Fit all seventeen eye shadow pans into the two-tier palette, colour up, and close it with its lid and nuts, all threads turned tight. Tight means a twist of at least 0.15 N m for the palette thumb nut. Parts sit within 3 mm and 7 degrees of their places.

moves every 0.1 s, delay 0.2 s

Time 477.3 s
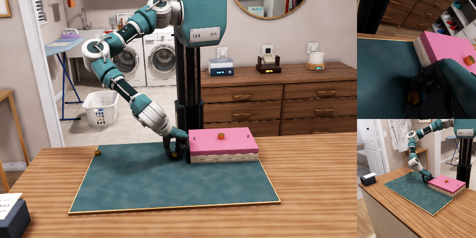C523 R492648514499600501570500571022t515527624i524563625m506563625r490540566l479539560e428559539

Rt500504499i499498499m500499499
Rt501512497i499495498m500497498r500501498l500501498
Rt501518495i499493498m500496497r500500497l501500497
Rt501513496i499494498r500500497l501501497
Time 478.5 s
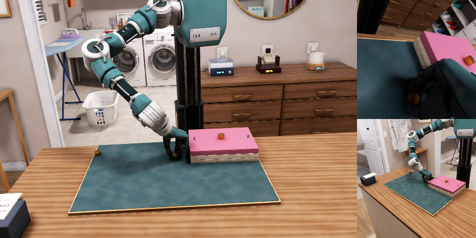C523 R493648514499600501570500571017t515529624i524561626m506561625r490540559l479540554e428559540

R523452503500481500500r499501499l500501499e508484485
R538457504500470500500t502517495i498490497m500493497l500501499e525489472
R548468505500461501500r500501499
R554480506500456501500r500502499
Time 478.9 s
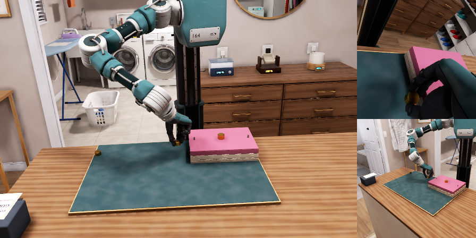C523 R497632515499600501560500580017t515529624i524561626m506560625r490541557l478541552e428554537

R555488506500456500500
R554494507500456500500e571501468
R553497508500456500500e574498474
R553500508500456500500
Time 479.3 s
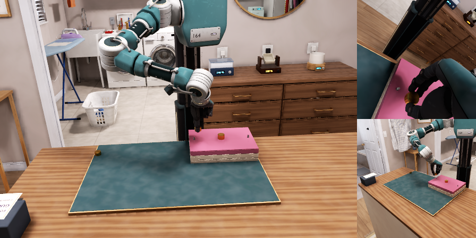C523 R518622517498600500505500600016t515529624i524561626m506560625r490543556l478542551e451555522

R554501507500456500500e577492488
R554501507499456500500e578483493
R553501507499456500500e575484501
R548503507500460500500e565491508
